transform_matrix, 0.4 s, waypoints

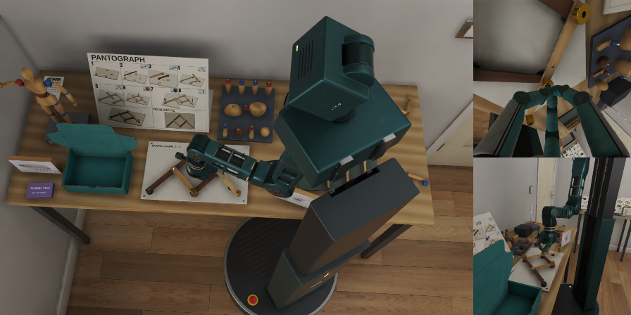R 320 133 870, 5 -49 -87, 7 -87 49, 0, tips 0 -5 152, 7 4 154, -7 4 153. Base. Camera -245 355 2328, 36 -19 -92, -48 -88 0
matrix: 0.996 0.073 0.050 0.320 0.088 -0.868 -0.488 0.133 0.007 0.491 -0.871 0.870; gripper: 0.000; thumb: 0.000 -0.005 0.152; index: 0.007 0.004 0.154; middle: -0.007 0.004 0.153
base: 0.000 0.000 0.000

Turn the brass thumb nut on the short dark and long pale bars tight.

matrix: 0.521 0.742 0.422 0.319 0.853 -0.454 -0.257 0.132 0.001 0.494 -0.870 0.869; thumb: 0.000 -0.002 0.151; index: 0.000 0.000 0.150; middle: -0.001 0.000 0.150
